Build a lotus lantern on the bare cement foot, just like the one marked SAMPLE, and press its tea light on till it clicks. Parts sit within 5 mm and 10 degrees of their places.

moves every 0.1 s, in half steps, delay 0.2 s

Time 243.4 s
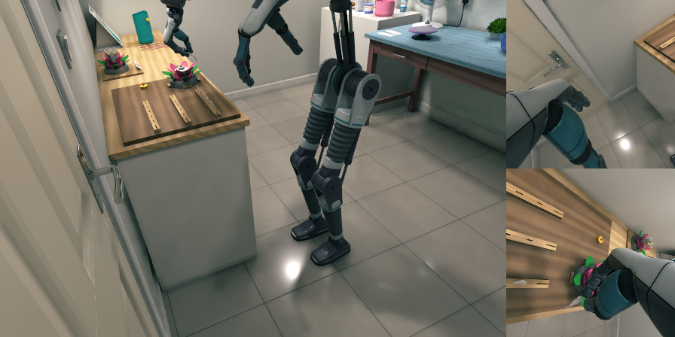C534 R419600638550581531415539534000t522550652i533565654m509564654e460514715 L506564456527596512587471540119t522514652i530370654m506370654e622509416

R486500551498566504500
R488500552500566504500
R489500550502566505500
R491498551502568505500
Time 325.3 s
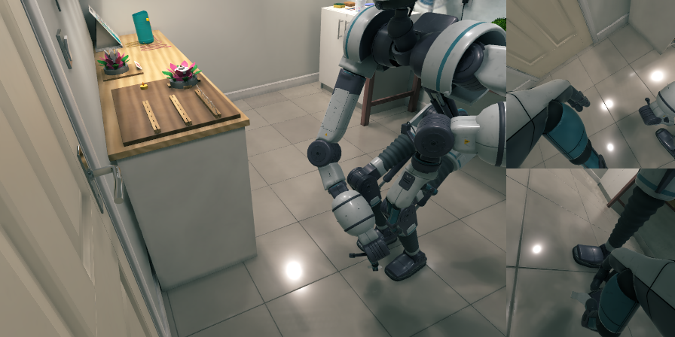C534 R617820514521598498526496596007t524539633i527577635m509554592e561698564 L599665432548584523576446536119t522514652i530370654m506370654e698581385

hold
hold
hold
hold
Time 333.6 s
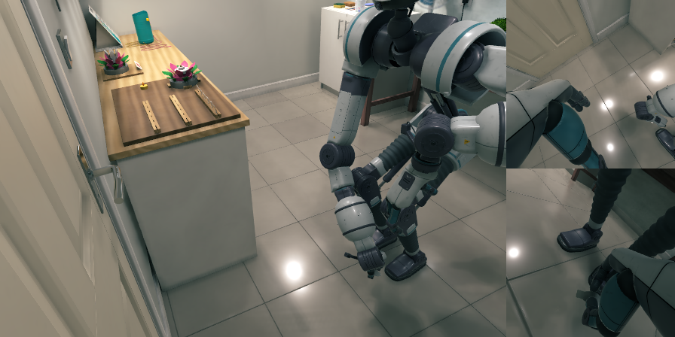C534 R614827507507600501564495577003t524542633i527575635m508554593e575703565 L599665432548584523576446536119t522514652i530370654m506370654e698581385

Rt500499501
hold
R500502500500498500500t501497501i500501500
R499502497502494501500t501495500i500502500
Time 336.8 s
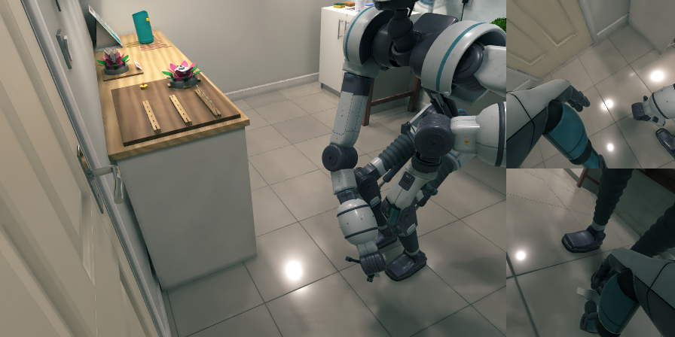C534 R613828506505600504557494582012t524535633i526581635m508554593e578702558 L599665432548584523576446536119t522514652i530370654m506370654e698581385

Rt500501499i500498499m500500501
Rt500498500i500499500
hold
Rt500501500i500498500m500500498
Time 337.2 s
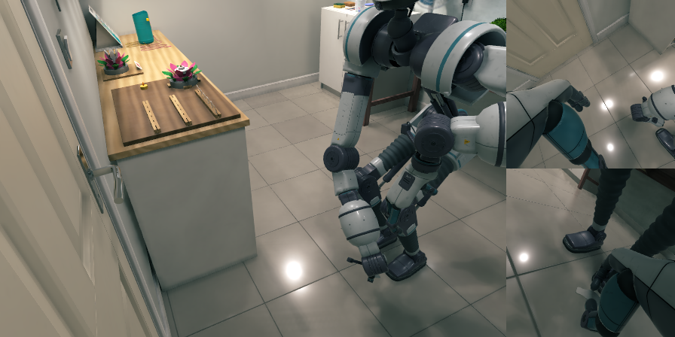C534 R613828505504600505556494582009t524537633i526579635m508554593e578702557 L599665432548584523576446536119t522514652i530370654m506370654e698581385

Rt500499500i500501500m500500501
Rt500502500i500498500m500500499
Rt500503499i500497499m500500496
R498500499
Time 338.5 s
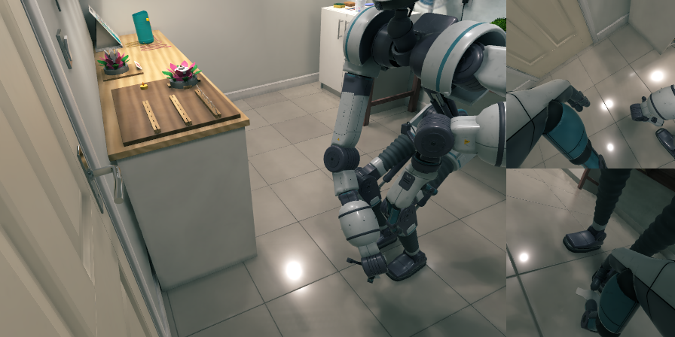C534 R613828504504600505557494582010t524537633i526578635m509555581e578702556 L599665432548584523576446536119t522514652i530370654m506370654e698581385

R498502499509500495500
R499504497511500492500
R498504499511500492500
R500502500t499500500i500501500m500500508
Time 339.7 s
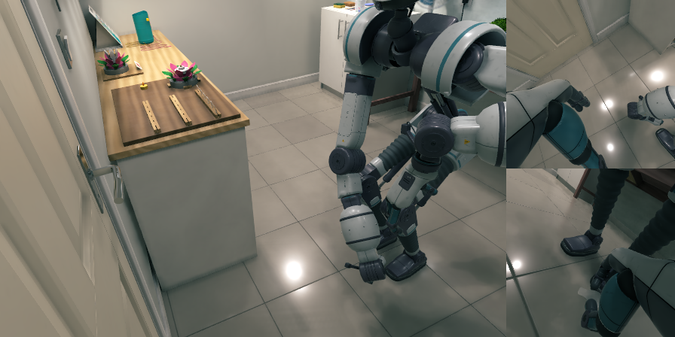C534 R613828504509599512556485581009t524538634i526579636m509555593e582700549 L599665432548584523576446536119t522514652i530370654m506370654e698581385

Rt500505500i500495500
hold
Rt500500499i500499499
Rt501502498i501498498m500500498
Ri500498499m500499496
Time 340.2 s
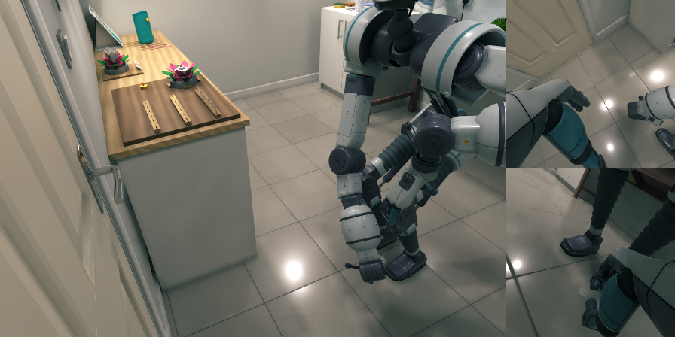C534 R613828504509599512556485581003t524542634i527575636m509555593e582700549 L599665432548584523576446536119t522514652i530370654m506370654e698581385

Rt500501500i500498501m500500501
Rt500503501i500497501m500500502
Rt499504501i500496501
Rt500504500i501495500
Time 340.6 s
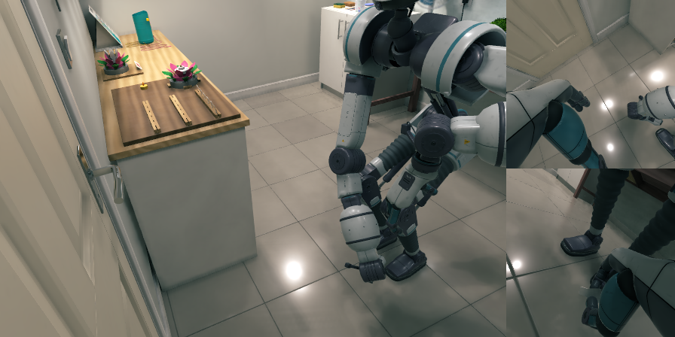C534 R613828504509599512556485581001t524542633i527573635m509554592e582700549 L599665432548584523576446536119t522514652i530370654m506370654e698581385

Rt500504500i501495500
Rt500499500i500498500
Rt500501499i500499499m500500499
R500500500t500503498i500498498m500499496
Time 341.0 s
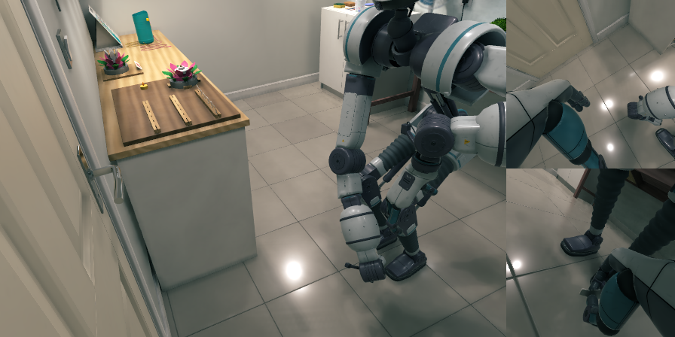C534 R613828504509599512556485581000t524546634i528568636m509554593e582700549 L599665432548584523576446536119t522514652i530370654m506370654e698581385

hold
Rt501504498i501497499m500500496
Rm500500496
Rm500500496
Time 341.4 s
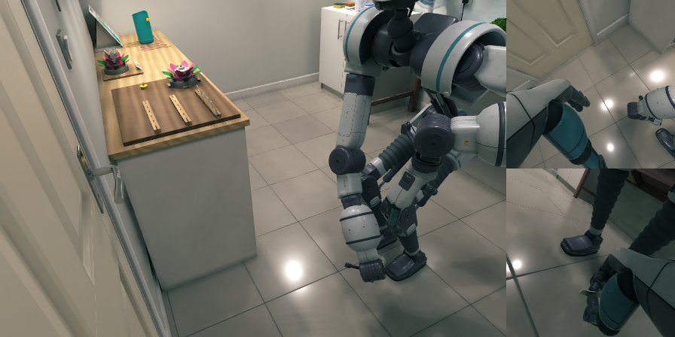C534 R613828504509599512556485581000t524547633i528567635m509553589e582700549 L599665432548584523576446536119t522514652i530370654m506370654e698581385

Rm500500496
Ri500498499m500500496
R500496500
R498494499m500501498
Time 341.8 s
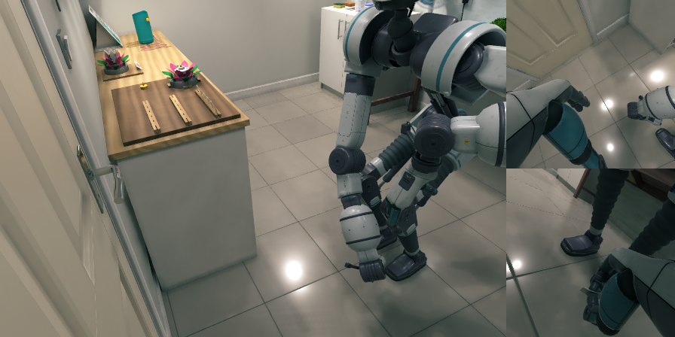C534 R613828504509599512556485581000t525548632i528567635m509554584e582700549 L599665432548584523576446536119t522514652i530370654m506370654e698581385

R496490498
R497484496
R494476495
R490472493
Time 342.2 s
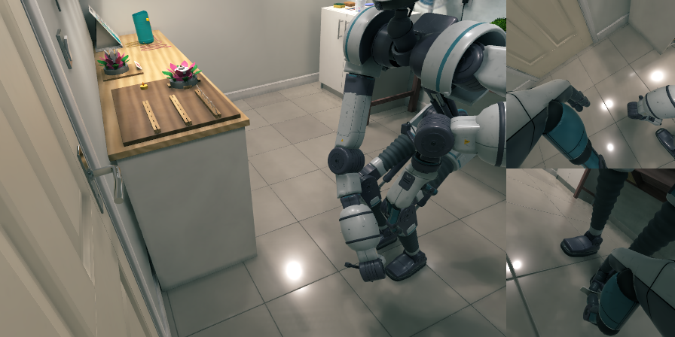C534 R612826504509599512556485581000t525548632i528567635m509555581e580700550 L599665432548584523576446536119t522514652i530370654m506370654e698581385

R487466489
R487462489
R488468492
R492476494
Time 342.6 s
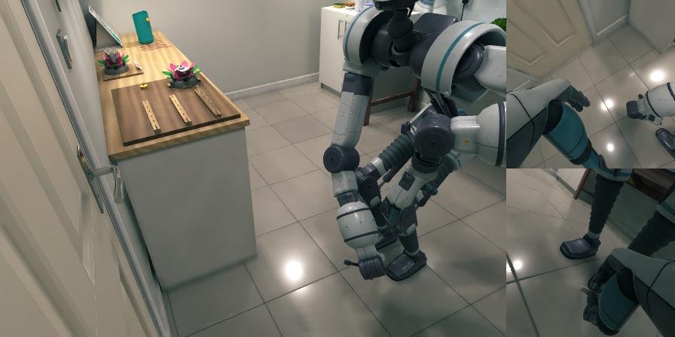C534 R610820502509599512556485582000t525548632i528567635m509555581e575700554 L599665432548584523576446536119t522514652i530370654m506370654e698581385

R495486496
hold
hold
R493490501502498501500
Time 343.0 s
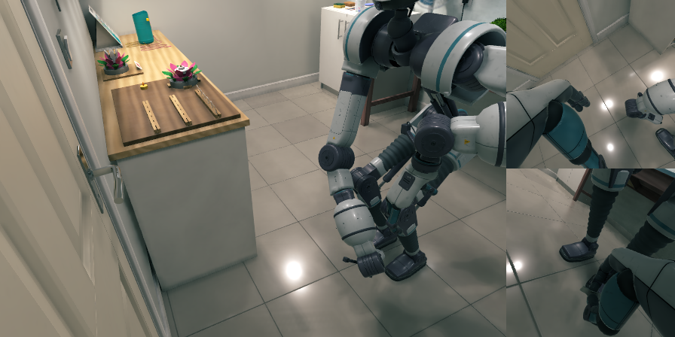C534 R609816501509599512556485581000t525548632i528567635m509555581e572700555 L599665432548584523576446536119t522514652i530370654m506370654e698581385

R486478502500496500500
R474462503500494500500
R467450504500492500500
R462440506500488500500
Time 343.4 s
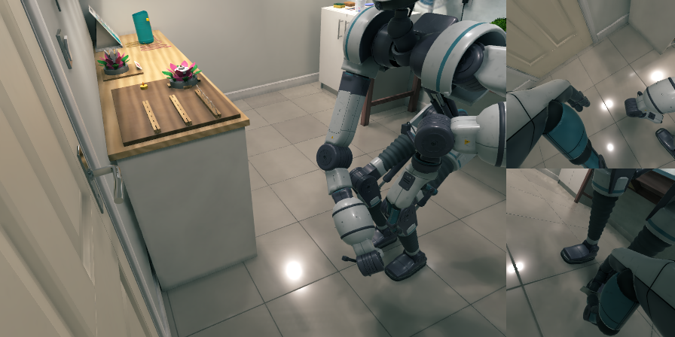C534 R606811502508599512554485583000t525548632i528567635m509555581e568699557 L599665432548584523576446536119t522514652i530370654m506370654e698581385

R459436507501488498500
R458434508501488498500
R457432510500486500500e455486527
R463432517496482503500e452486534
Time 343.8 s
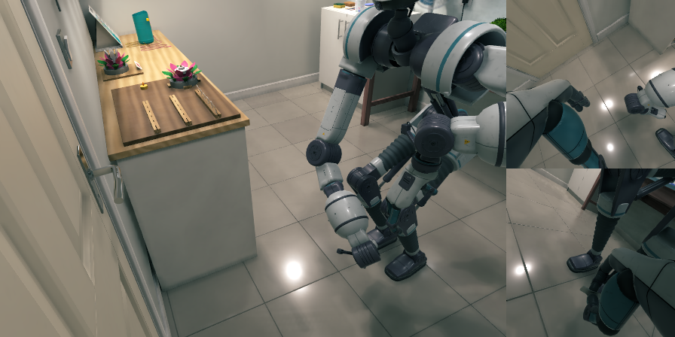C534 R598798503508599512547485587000t525548632i528567635m509555581e558696563 L599665432548584523576446536119t522514652i530370654m506370654e698581385

R464430523494480504500e434474530
R466428528491478505500e418460527
R465426530489476504500e422458528
R467428531490476502500e429458527
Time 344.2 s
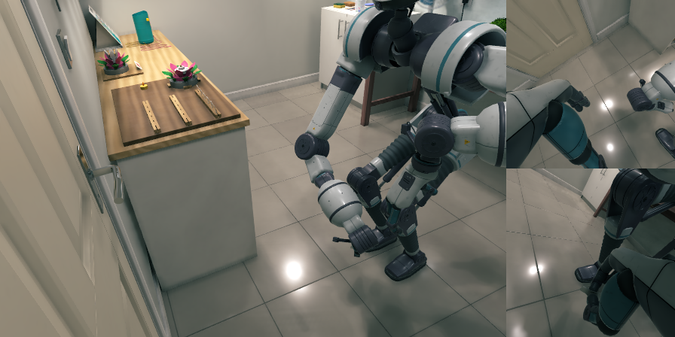C534 R590783507503600508535492593000t525548632i528567635m509555581e544691570 L599665432548584523576446536119t522514652i530370654m506370654e698581385

R470434530492478503500e426450515
R476448522495482502500e440454504
R484466514497488501500e455462496
R494484508498494499500e476478495
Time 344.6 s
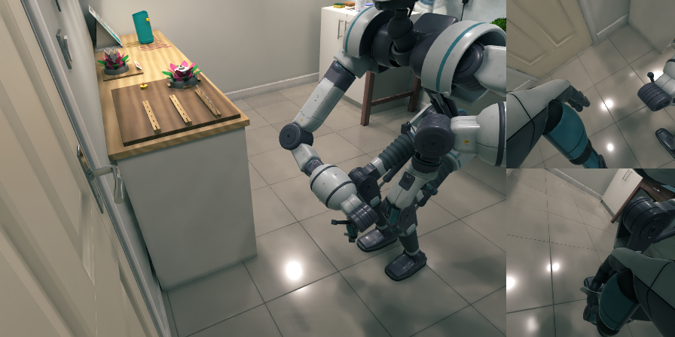C534 R583770513500600500520499598000t525548632i528567635m509555581e530682574 L599665432548584523576446536119t522514652i530370654m506370654e698581385

R499496502500498500500
hold
R500500500
hold
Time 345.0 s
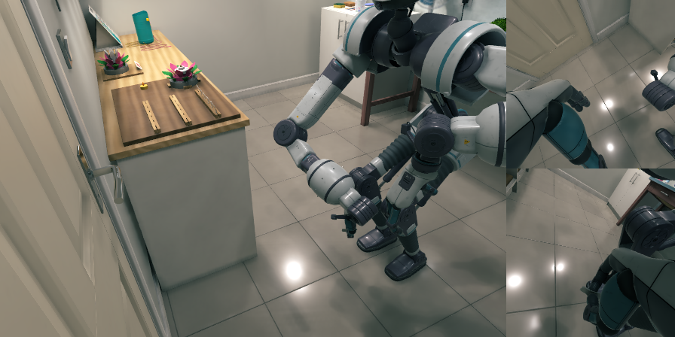C534 R583768513500600500517500599000t525548632i528567635m509555581e527679574 L599665432548584523576446536119t522514652i530370654m506370654e698581385

R498496499 L500494500
R498488499e500486500 L500488500e500490500
R498478499e502476501 L500478500e500480500
R498470499e505466503 L500470500e500474500
R500466500e505460503 L500464500e500470500
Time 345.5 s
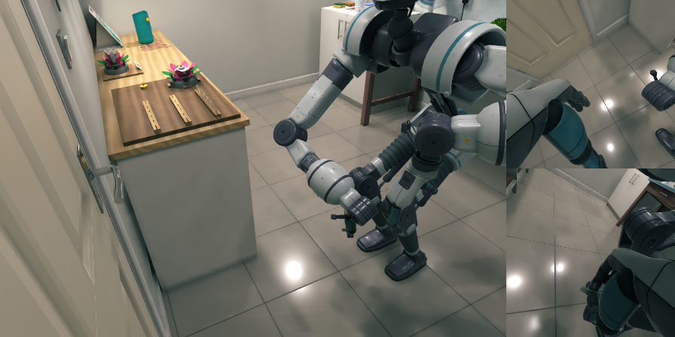C534 R582766513500600500517500599000t525548632i528567635m509555581e526676574 L599663432548584523576446536119t522514652i530370654m506370654e698579385

R498458499e504452502 L500458500e502466501
R500452500e504452502 L500452500e504464502
R500444500e501450503 L500444500e504462502
R500446500500500500500e501450503 L500446500e504464502
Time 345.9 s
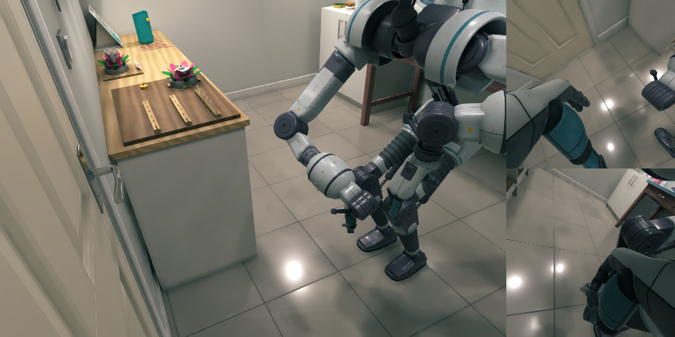C534 R582758513500600500517500599000t525548632i528567635m509555581e527667574 L599655432548584523576446536119t522514652i530370654m506370654e698572385

R500454500e502452501 L500452500e504466502
R500460500e504456502 L500460500e502470501
R498458499e502456501 L500458500e502470501
R498458499e502456501 L498458499499500502500e502472501
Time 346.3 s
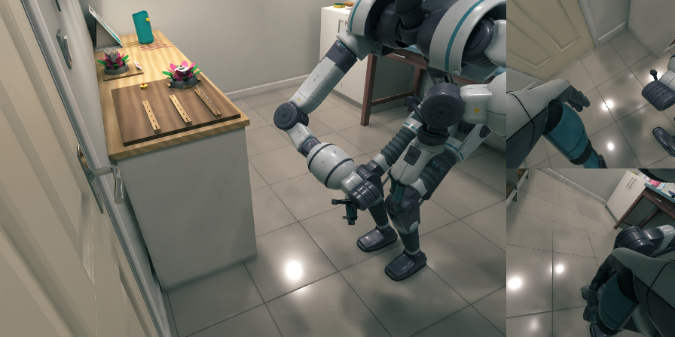C534 R582747513500600500517500599000t525548632i528567635m509555581e528657574 L599644432548584523576446536119t522514652i530370654m506370654e699564385

R498458499e502454501 L500458500e502470501
R500456500e502452501 L500456500e502468501
R500452500e500450500 L500452500e500466500
R500456500e502452501 L498454499e500468500
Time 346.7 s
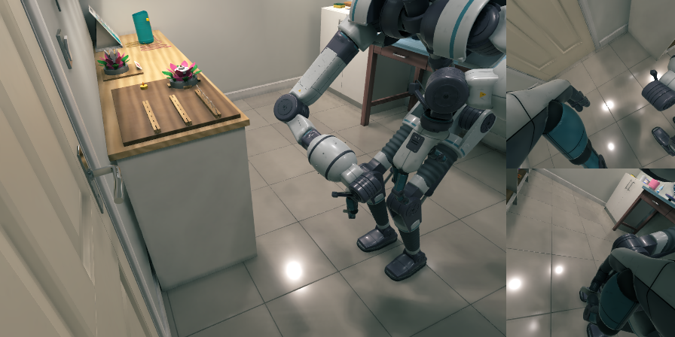C534 R581738513500600500517500599000t525548632i528567635m509555581e528648574 L599635432548585523577447536119t522514652i530370654m506370654e700558386

R498454499e502452501 L500454500e500468500
R498452499499500502500e500450500 L500452500e500468500
R498452499e500450500 L500454500e500468500
R500458500e503452499 L500458500e500470500
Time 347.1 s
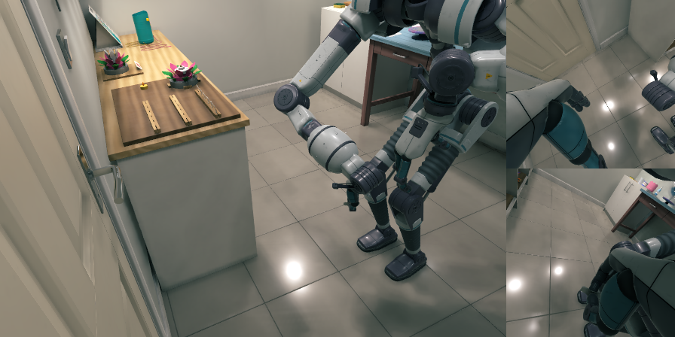C534 R581728513500600500517500599000t525548632i528567635m509555581e528637574 L599625431548585523577447536119t522514652i530370654m506370654e700551386

R500456500e503452499 L500456500e502470501
R498456499e503450499 L498456499e502470501
R498454499e503448499 L500454500e502470501
R498454499e503446499 L500454500e502472501
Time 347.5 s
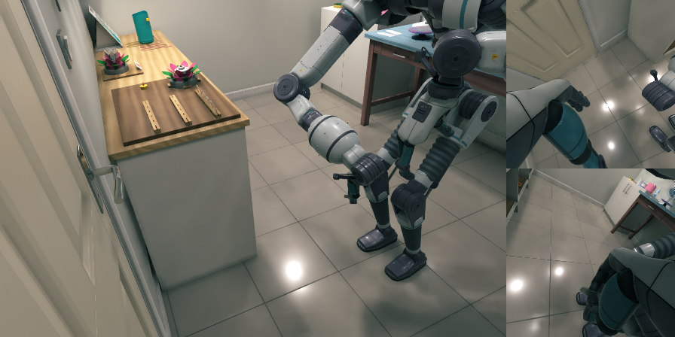C534 R581719513499600499517501599000t525548632i528567635m509555581e529627574 L599616431548585523577447536119t522514652i530370654m506370654e700544386

R500456500e504446500 L500456500e501472503
R498454499e504444500 L500454500e501472503
R498454499e505444498 L500454500e503474504
R499456497e507444499 L500456500499500502500e503476504
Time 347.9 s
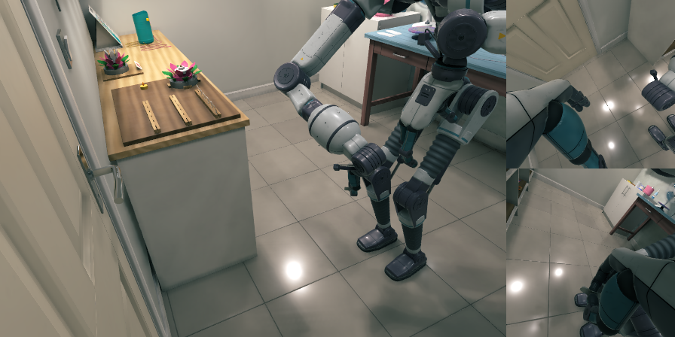C534 R581710513499600499517501599000t525548632i528567635m509555581e529616574 L599607431548585523577447536119t522514652i530370654m506370654e701538386

R500458500e509444500 L500458500e503478504
R498458499e509440500 L500458500e500478504
R500458500e512440499 L500458500e500480504
R502458501e513440500 L500456500e499482506
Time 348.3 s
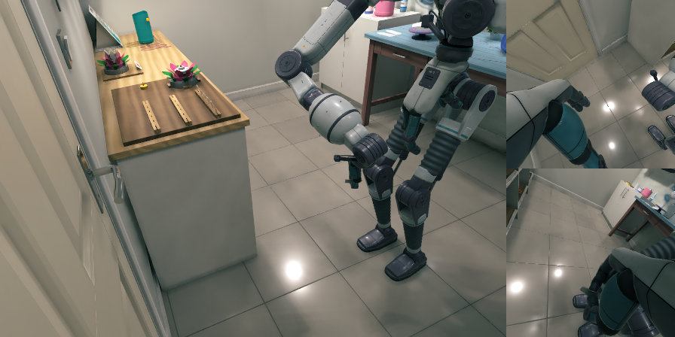C534 R580700512499600499517501599000t525548632i528567635m509555581e531604574 L599597431547585523577448536119t522514652i530370654m506370654e701533387

R502460501e515440501 L500460500e501484507
R504464502e518442500 L502466501e500488509
R505472503e522446500 L502474501501502498500e499494511
R507482504501500498500e520460501 L502484501e498498508
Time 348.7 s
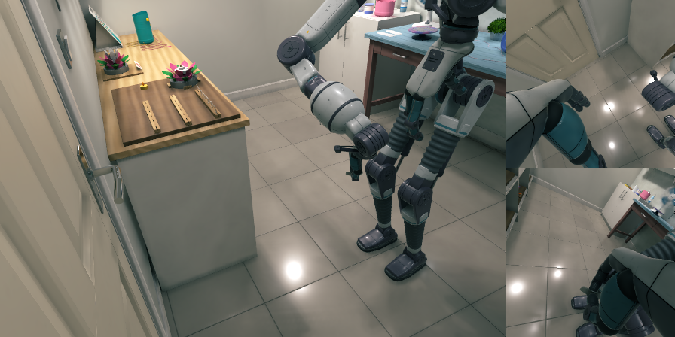C534 R581692512499600499517501599000t525548632i528567635m509555581e534592573 L599589431547585523577448536119t522514652i530370654m506370654e702530389

R507492504e513478502 L500492500499500497500e497502505
R509502504 L502504501e496506503
hold
R498496499500500500500
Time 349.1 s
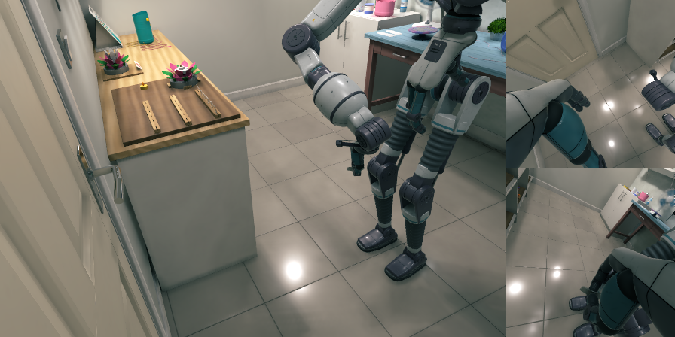C534 R583689514500600500517500599000t525548632i528567635m509555581e538586573 L599587432549584523576446536119t522514652i530370654m506370654e701530390

hold
hold
R486484502500492500500
R472468506500482500500
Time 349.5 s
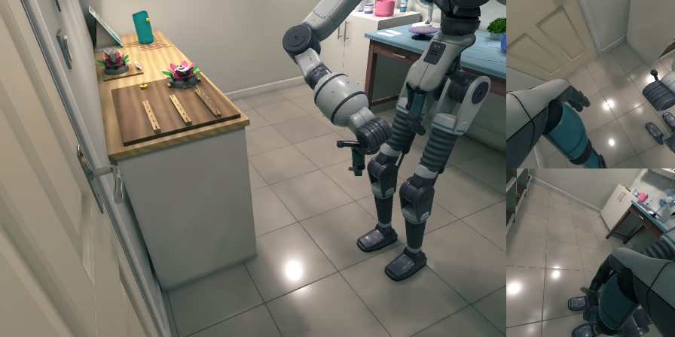C534 R583689514500600500517500599000t525548632i528567635m509555581e538586573 L599587432549584523576446536119t522514652i530370654m506370654e702530390

R454444511500466500500
R440428517500454500500
R428414520500446500500
R422410522500444500500
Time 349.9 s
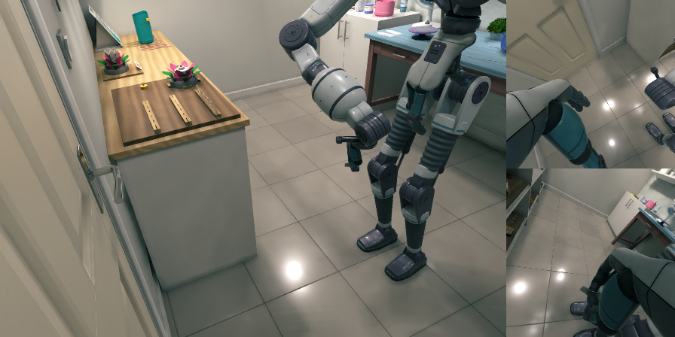C534 R576681515500600500499500600000t525548632i528567635m509555581e530577574 L599587431549584523576446536119t522514652i530370654m506370654e702530390

R422408522502442501500
R424408523501442503500
R426406524501442503500
R428406525500442504500
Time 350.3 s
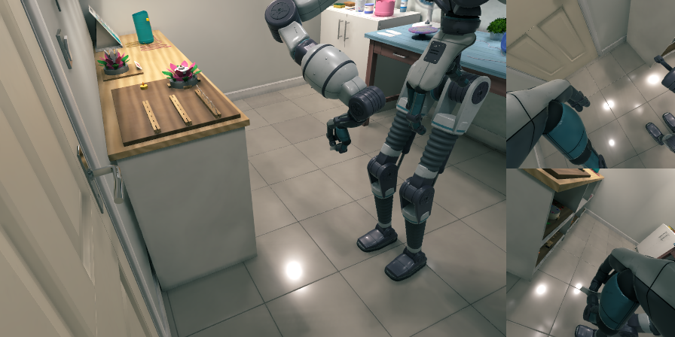C534 R561663520501600499459501591000t525548632i528567635m509555581e518557579 L599587432549584523576446536119t522514652i530370654m506370654e702530390

R429406527497442505500
R430406533496442507500
R431406535496442509500 L499498502500500500500
R433406536495442511500
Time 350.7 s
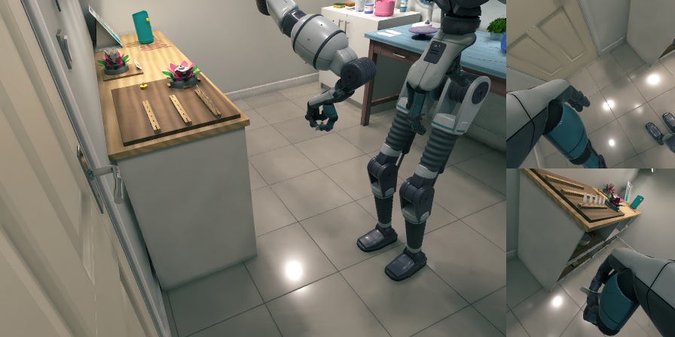C534 R545643525498600497425500566000t525548632i528567635m509555581e509533589 L599587431549584523576446536119t522514652i530370654m506370654e702530390

R433404536495444511500
R433404536495444511500e501370612
R430410535492442507500e515376637
R430416535488442505500e535390664
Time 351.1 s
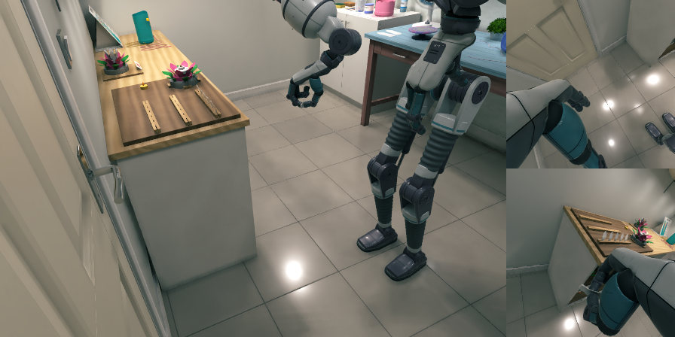C534 R531624533493599492405496530000t525548632i528567635m509555581e506506609 L599586432549584523576446536119t522514652i530370654m506370654e702530390

R428430534484446501500e554416685
R425438530479448497500e572440689
R426452528478448491500e584474688
R425454526476448490500e590504676
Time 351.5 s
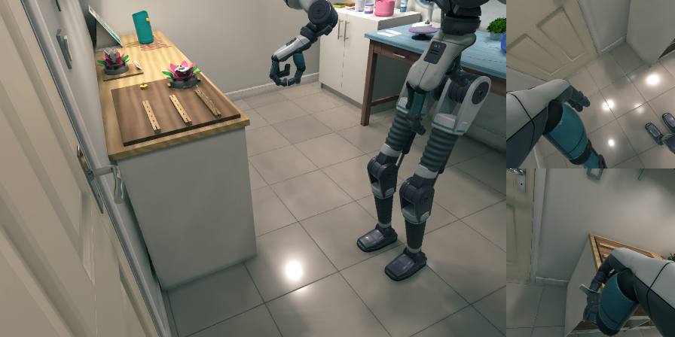C534 R516607539496598482401494490000t525548632i528567635m509555581e516488644 L599586431548584523576446536119t522514652i530370654m506370654e702530390

R436460522477458493500e576516631
R454474517483472494500e552518581
R474486507490486497500
R487494500494494499500
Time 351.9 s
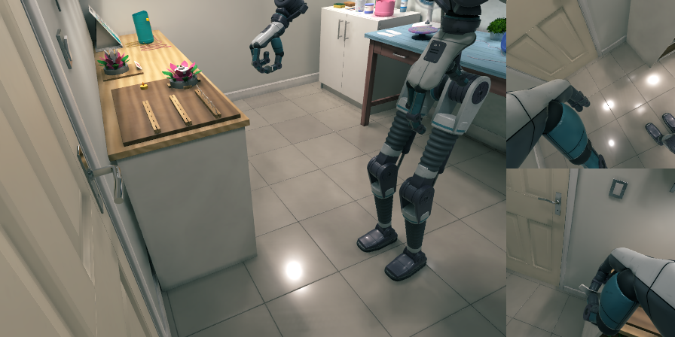C534 R504599543509595469409495459000t525548632i528567635m509555581e530488670 L599586432549584523576446536119t522514652i530370654m506370654e702530390

hold
R498502499498502499500
hold
hold
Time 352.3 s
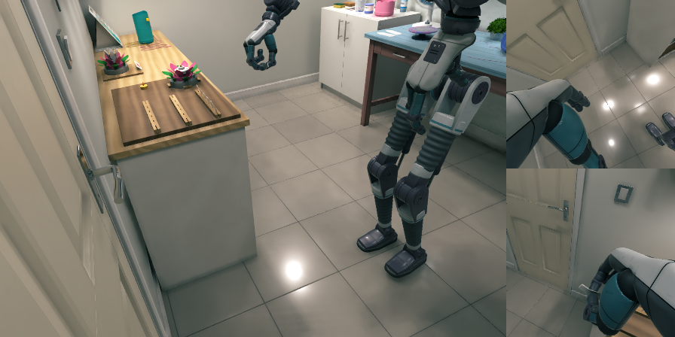C534 R502598543512593466411495454000t525548632i528567635m509555581e532490672 L599587431549584523576446536119t522514652i530370654m506370654e701530390

hold
B502498500
B507494500
R497500501 B513489500
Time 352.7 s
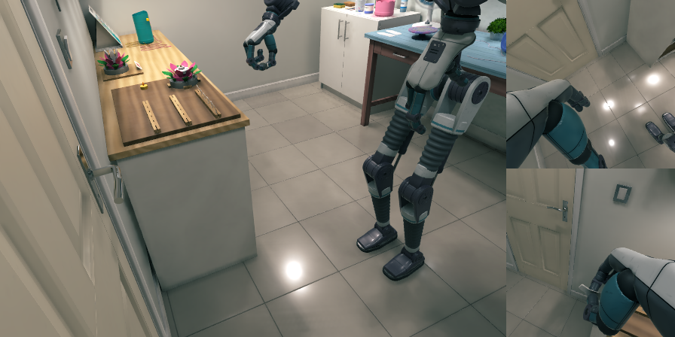C534 R502598544512593466411495455000t525548632i528567635m509555581e532490672 L599586432549584523576446536119t522514652i530370654m506370654e701530390

B520483500
B525478499
B530474499
B534470499
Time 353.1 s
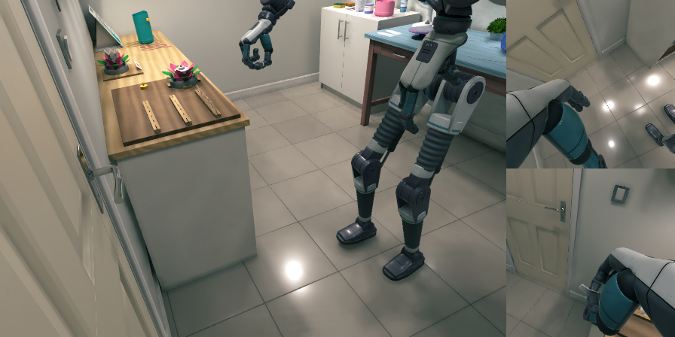C534 R495597546511593466411494455000t525548632i528567635m509555581e522490675 L592586434548584523577447536119t522514652i530370654m506370654e692530393

B538467500
B541465500
B543463500
B545462499
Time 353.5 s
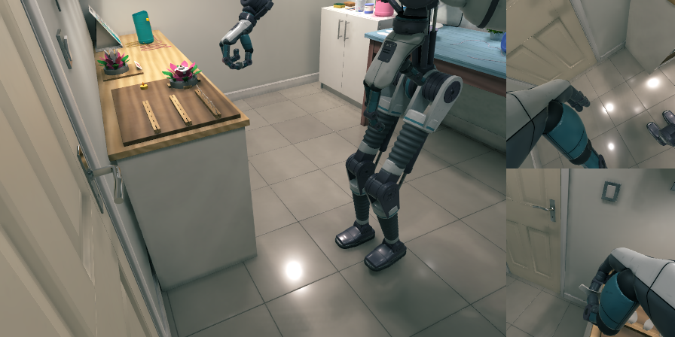C534 R476597551511593466411495456000t525548632i528567635m509555581e503490681 L573586439548584523576446536119t522514652i530370654m506370654e672530399

B545461499
B544462499
B543463499
B541465499
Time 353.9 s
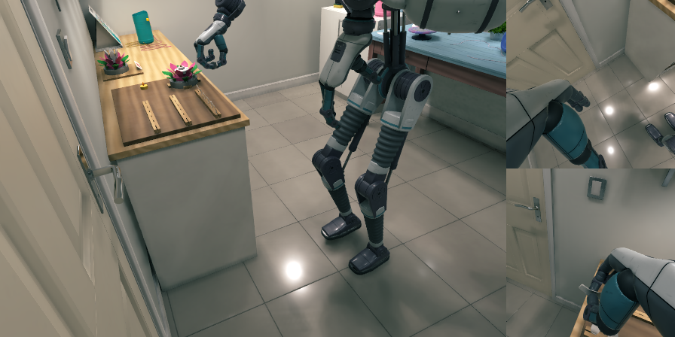C534 R451598558512593466410495456000t525548632i528567635m509555581e480490688 L548586446549584523576446536119t522514652i530370654m506370654e648530405

B538467500
B534470500
B530474499
B525479499
